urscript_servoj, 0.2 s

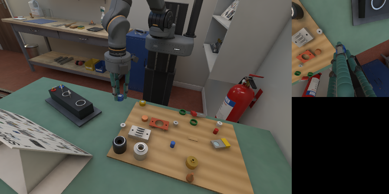R joints 2 16 37 118 -7 28 -37, 532 -101 120, 0 0 -100, 21 -98 0, 34. Torso joints 888. Base. Camera 1008 124 507, -78 -16 -60, -26 96 8
servoj([0.0268, 0.2747, 0.6479, 2.0676, -0.1147, 0.4955, -0.6442])
rq_move(187)
set_torso([0.888])
set_base([0.000, 0.000, 0.0000])

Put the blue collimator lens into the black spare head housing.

servoj([0.1210, 0.2563, 0.6793, 1.9116, -0.1596, 0.6354, -0.7496])
rq_move(198)
set_base([0.000, 0.000, 0.0001])
